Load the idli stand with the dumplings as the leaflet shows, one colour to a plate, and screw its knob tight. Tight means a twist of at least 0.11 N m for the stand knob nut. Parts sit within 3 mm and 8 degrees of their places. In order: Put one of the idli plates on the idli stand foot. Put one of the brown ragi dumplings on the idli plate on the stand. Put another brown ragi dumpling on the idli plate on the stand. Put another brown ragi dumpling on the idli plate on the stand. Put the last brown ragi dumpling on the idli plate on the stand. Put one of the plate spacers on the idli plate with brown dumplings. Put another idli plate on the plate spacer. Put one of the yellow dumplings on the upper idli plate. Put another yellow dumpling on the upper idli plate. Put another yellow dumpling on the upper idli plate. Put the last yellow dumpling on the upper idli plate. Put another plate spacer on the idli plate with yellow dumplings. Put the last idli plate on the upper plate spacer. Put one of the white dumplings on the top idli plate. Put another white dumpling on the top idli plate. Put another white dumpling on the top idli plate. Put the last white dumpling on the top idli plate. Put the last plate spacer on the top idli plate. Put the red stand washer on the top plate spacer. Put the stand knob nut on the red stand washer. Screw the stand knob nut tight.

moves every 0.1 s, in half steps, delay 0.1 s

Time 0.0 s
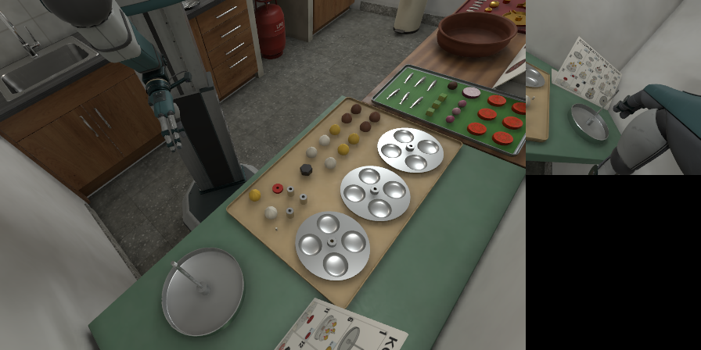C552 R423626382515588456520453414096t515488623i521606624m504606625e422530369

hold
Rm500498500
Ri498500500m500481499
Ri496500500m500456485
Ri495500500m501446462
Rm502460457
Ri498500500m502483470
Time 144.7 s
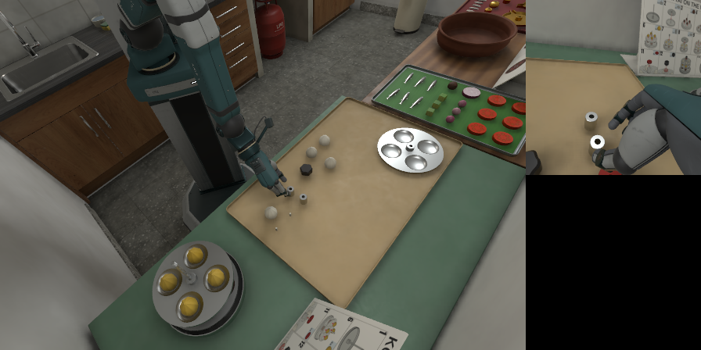C552 R494665363546588510520500402022t515522624i515573625m507544574e450535397

R510524503t500499500
R504512501
hold
R500500500
hold
Rt500504500i500496500
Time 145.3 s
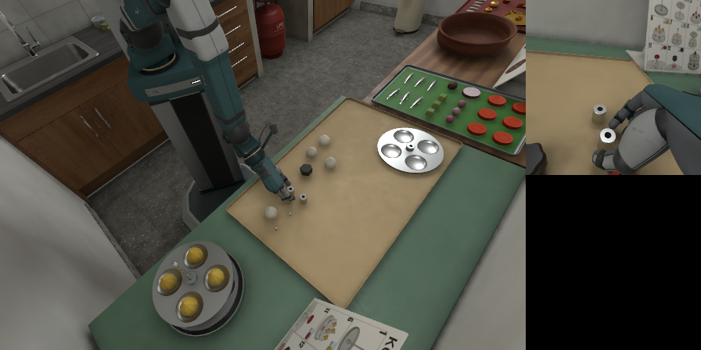C552 R496670363546588510521500402022t515521624i515573625m507544574e452538396

hold
Rt500504500i500496500
Rt500503500i500496500
Rt500503500i500496500
Rt500503500i500496500
Rt500503500i500496500
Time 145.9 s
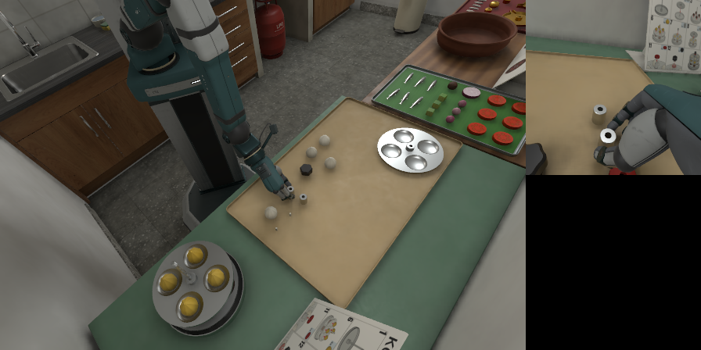C552 R496670363546588510521500402013t516527624i516566625m507544574e452538396

Rt500503500i500496500
Rt500504500i500496500
Rt499500500i500499500
Rt500503499i500496499
Rt500507498i501492498m500500497
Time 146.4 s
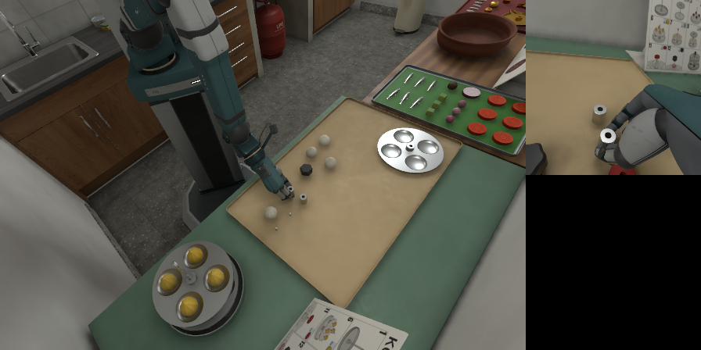C552 R496670363546588510521500402010t515529624i516563626m507544574e452538396

Rt501510497i502491497
Ri501491497m500500497
R500496500t500510497i501491497m500500497
R500480500t500510498m500500497
R500460500m500500497
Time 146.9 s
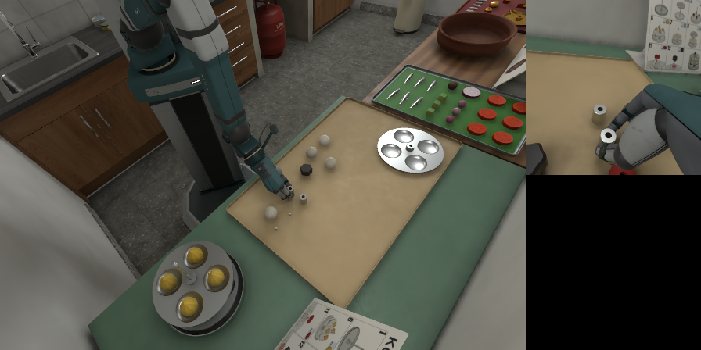C552 R496669363546588510521500402007t516530624i515561625m507544569e451537397

R499436502m500500497
R498418499
R495408489500502500500m500500497
R489410477500504500500
R476422454500510500500
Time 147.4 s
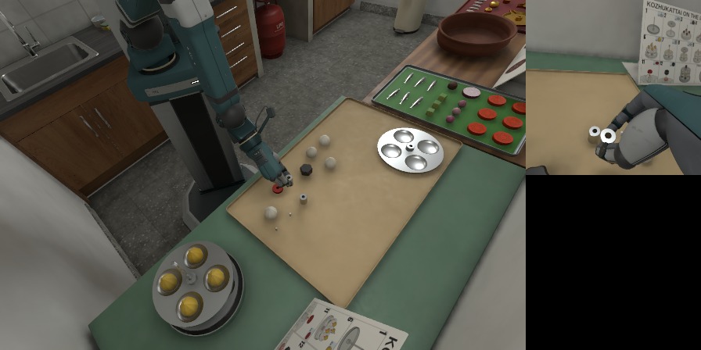C552 R495650361546588509520500402008t515530624i515561625m507544565e442520405

R464436430500516500500m500501498
R453446415500520500500
R445454412500520500500
R439458413500520500500
R435458412500520500500
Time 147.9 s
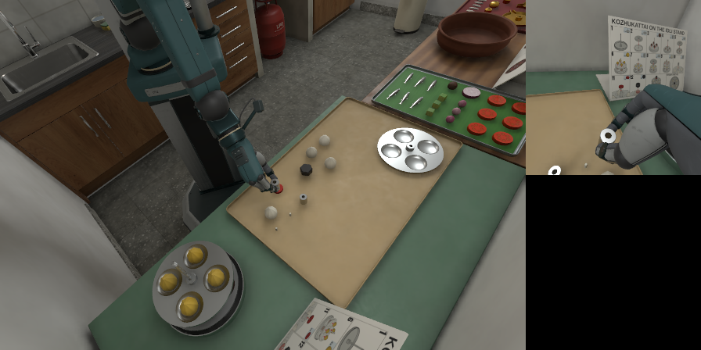C552 R484634342547588502504500400008t515530624i515561625m507545563e430512405

R431458414500520500500
R428456419500520500500
R423458423500520500500
R420458423499520502500
R416458425499520502500
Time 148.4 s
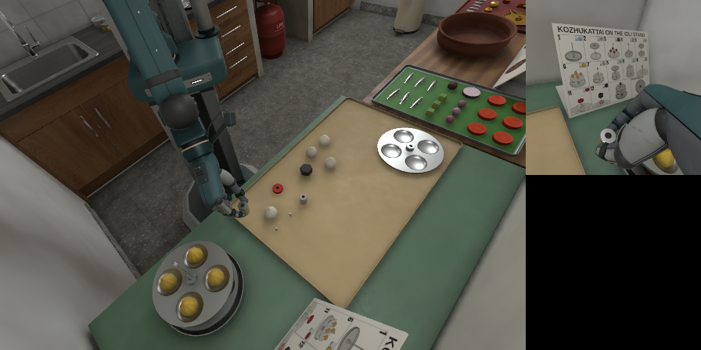C552 R466623321547588494486500401008t515530624i515561625m507545563e419510403

R415460430500520500500
R416466435500518500500
R421472439499516502500
R429484442499514502500
R440496447500514500500
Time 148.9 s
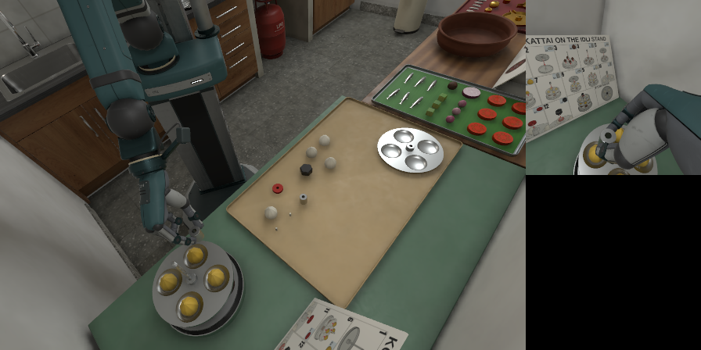C552 R446614303545588486470500405008t515530624i515561625m507545563e412510401

R453506456500510500500
R464506467497506500500
R480504483498504499500
R492502494500502500500
hold
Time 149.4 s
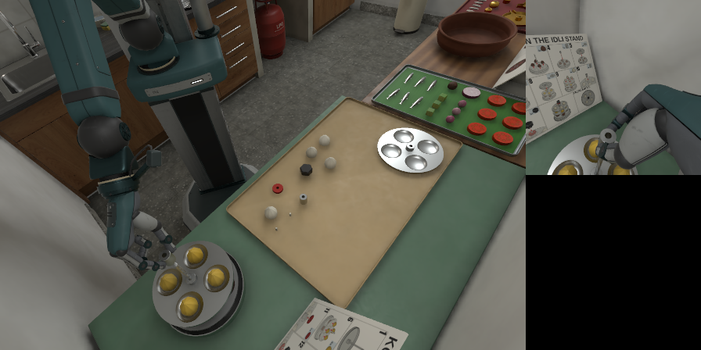C552 R437615295544588483463500407008t515530624i515561625m507545563e410512397

R498500499
R498500499
R500508500
R500518500
R501522498
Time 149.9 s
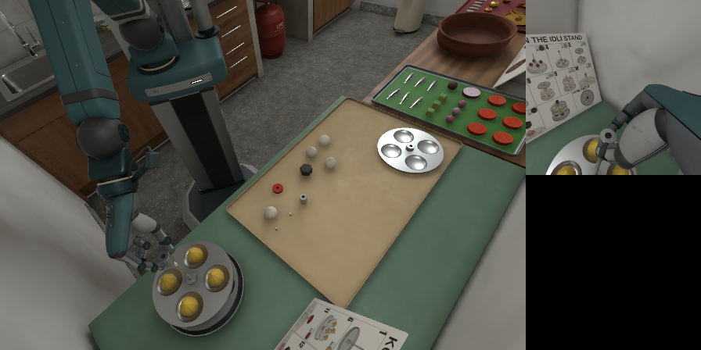C552 R437616295544588483464500407008t515530624i515561625m507545563e410513396

R500522497
R500534500
R500552500
R498564499
R498570499
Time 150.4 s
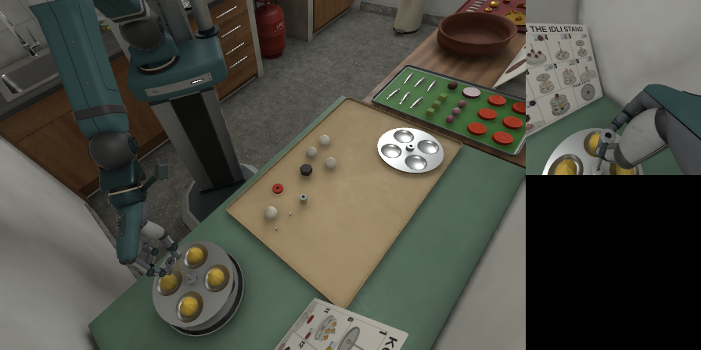C552 R437626294544588483464500407008t516530624i515561625m507545563e411519390

R498568499
R500564500
R500548500
R498532499
R497516500
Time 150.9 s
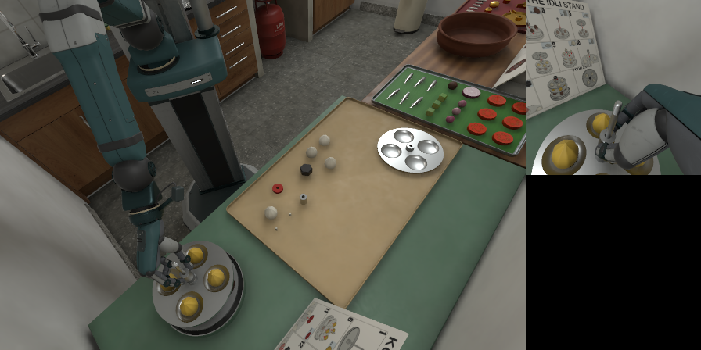C552 R437642294544588483464500407008t516530624i516561625m507545563e412527383

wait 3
Rt500505499i500496499
Rt499500500i500499500
Rt500498500i500502500
Rt500496500i500504500
Rt500491500i500511500m500500502
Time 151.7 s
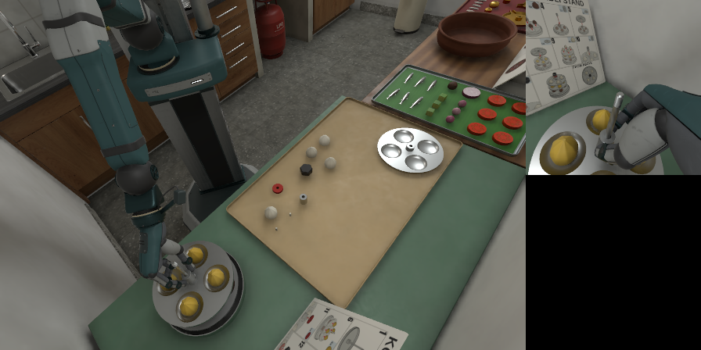C552 R437643294544588483464500407011t516528625i515563625m507545563e412527383

Rm500497504
Ri500507500m500498507
Rt500498500m499499507
Rm499501506
Rm500501504
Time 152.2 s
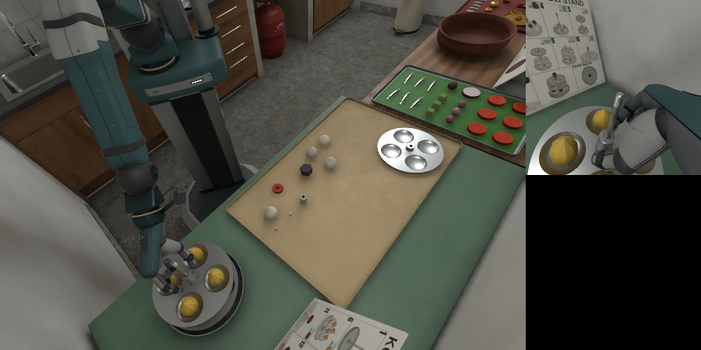C552 R437643294544588483464500407024t515520625i515573625m506543571e412527383

R494492501
R484478506500502500500m500500502
R474466523500504500500
R466458547500506500500
R481466568500502500500
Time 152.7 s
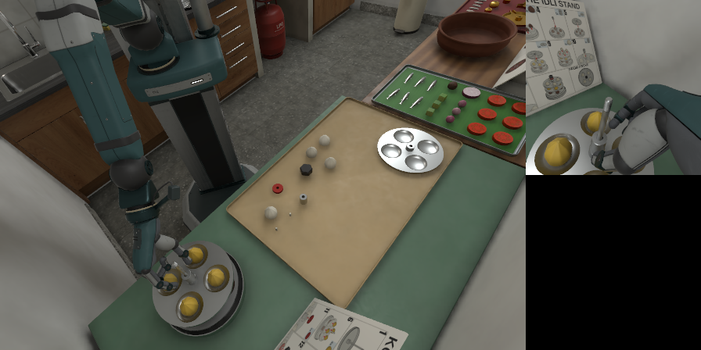C552 R433638298543588482462500408024t515519625i515574625m506543574e410521388

R517484583500494500500
R557504572500486500500
R590514539500482500500
R608518511502478501500
R616518502502478501500
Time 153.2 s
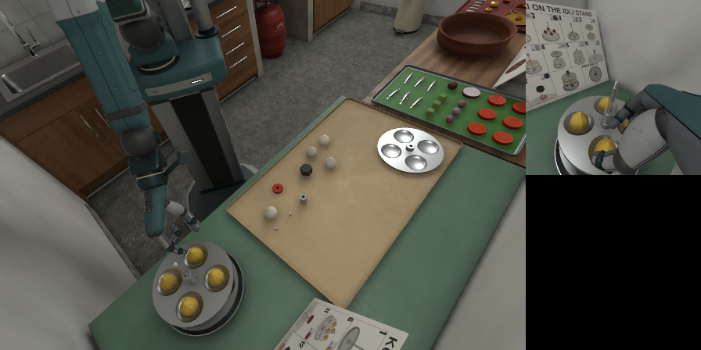C552 R444637313545588486470499404024t515519625i515574625m506543574e416517393

R617516505501478498500
R616516509501480498500
R617518512500480500500
R616516516498480499500
R614516522498480499500
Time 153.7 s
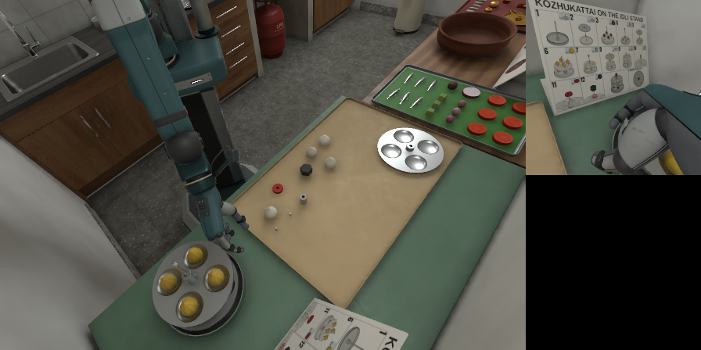C552 R474641315546589495490500401024t515519625i515574625m506543574e429524391

R613516527500480500500
R611516530500480500500
R610516535501482498500
R609516541500482497500
R606514544498480499500
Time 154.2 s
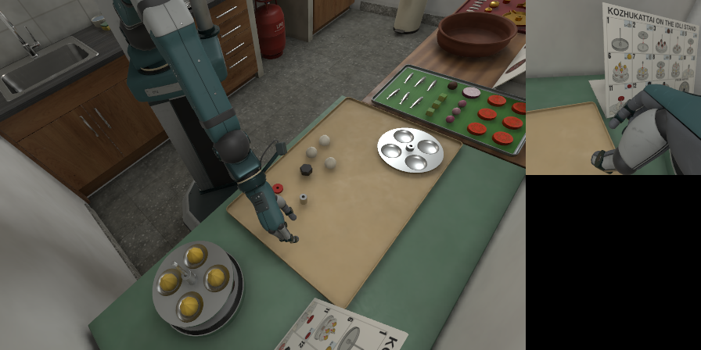C552 R503646322547588504507501400024t515519625i515574625m506543574e443532393

R604514547500480500500
R603514552500482500500
R601514555500482497500
R599514558500482497500
R596516561500482500500
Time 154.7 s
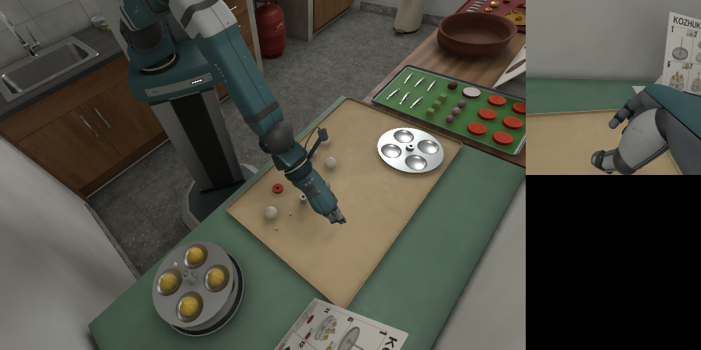C552 R530650336545588511524500403024t515519625i515574625m506543574e455540398

R594514565500482500500
R592514568500482500500
R588514573501484498500
R587514574500484497500
R585512578498482499500
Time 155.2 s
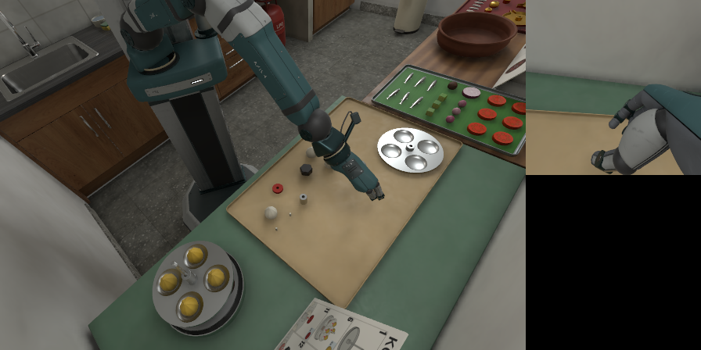C552 R554654353543588519539501408024t515519625i515574625m506543574e466548405

R582514581500482500500
R578514583500484500500
R576512586501484498500
R575512588501484498500
R567512585500484500500
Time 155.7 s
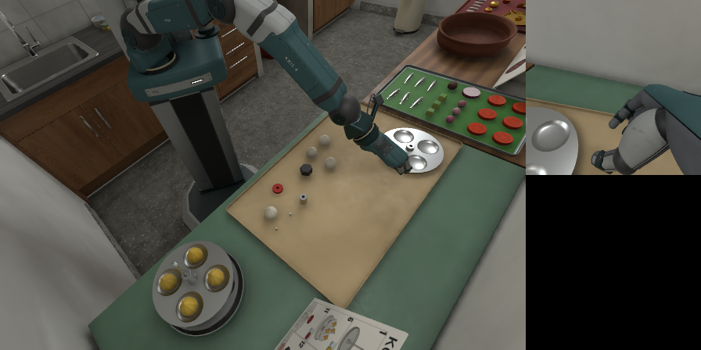C552 R575657375539588525553500415024t515519625i515574625m506543574e475558415

R559512579498486499500
R547510568500488497500
R537508556501490498500
R523504536
R510502517
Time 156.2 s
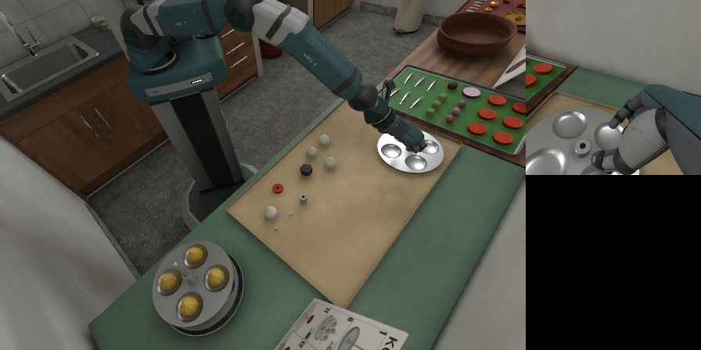C552 R588660392536588529562500422024t515519625i515574625m506543574e479566422

hold
R499498502
hold
R503504502
R505514503500498500500
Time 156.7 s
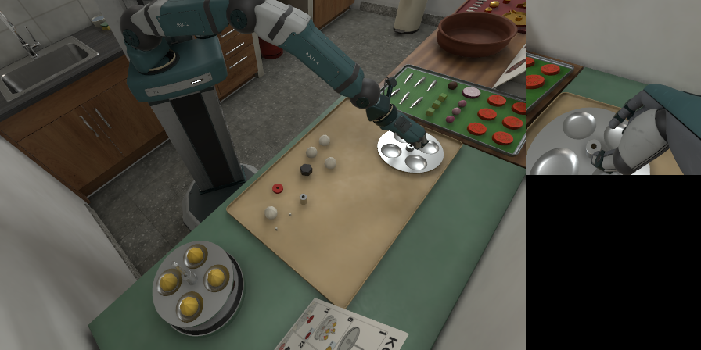C552 R589660394537588530563500422024t515519625i515574625m506543574e480567422

R507526507
R512534511500498500500
R512534511500498500500
R509528509
R505518503
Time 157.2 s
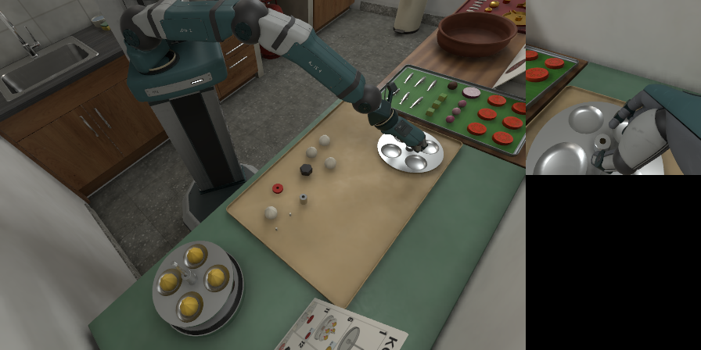C552 R591668396536588530564501423024t515519625i515574625m506543574e481576423

R502508501
hold
hold
Rt500506500i500496500
hold
Rt500506500i500496500
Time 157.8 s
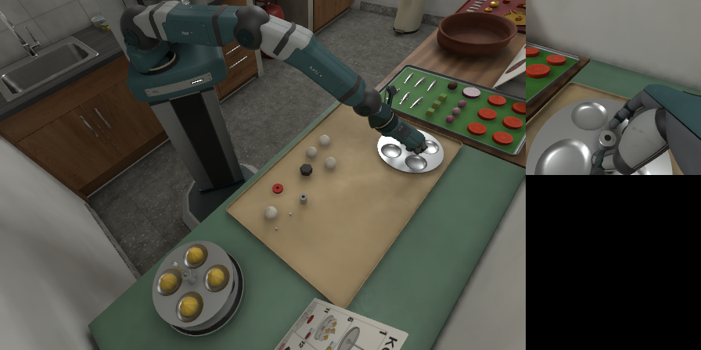C552 R592669396536588530564500423020t515522625i515572625m506543574e481577423

Rt500505500i500496500
Rt500505500i500496500
Rt500505500i500496500
Rt500505500i500496500
Rt500499499i500496500
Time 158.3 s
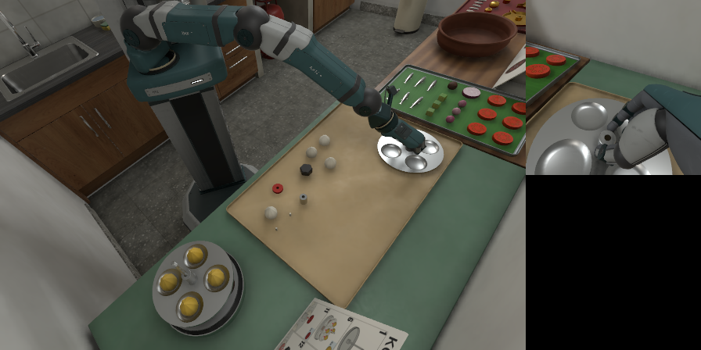C552 R592669396536588530564500423011t516529625i516566625m506543574e481577423

Rt500502499i500499500
Rt500507498i500496498m500500499
Rt501512497i501492497m500500497
Rt500512497i501491497
Rm500500497
Ri501491498m500500497
R500494500m500500497
